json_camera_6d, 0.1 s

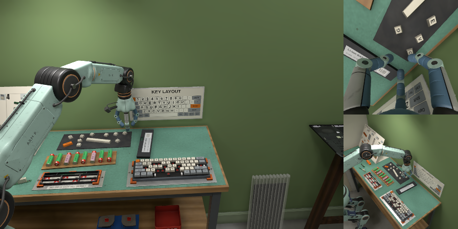R -210 51 1201, 0 87 49, -17 -49 86, 36, tips 0 -26 146, 23 13 146, -23 13 146. Base. Camera 716, 1 -86 -50
{"arm": {"position": [-0.210, 0.051, 1.201], "rotation": [-0.985, 0.082, -0.151, -0.172, -0.486, 0.857], "gripper": 0.036, "thumb": [0.000, -0.026, 0.146], "index": [0.023, 0.013, 0.146], "middle": [-0.023, 0.013, 0.146]}, "base": [0.000, 0.000, 0.000]}

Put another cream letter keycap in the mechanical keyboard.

{"arm": {"position": [-0.227, 0.065, 1.226], "rotation": [-0.978, 0.094, -0.185, -0.207, -0.490, 0.847], "gripper": 0.036, "thumb": [0.000, -0.026, 0.146], "index": [0.023, 0.013, 0.146], "middle": [-0.023, 0.013, 0.146]}, "base": [0.000, 0.000, 0.000]}
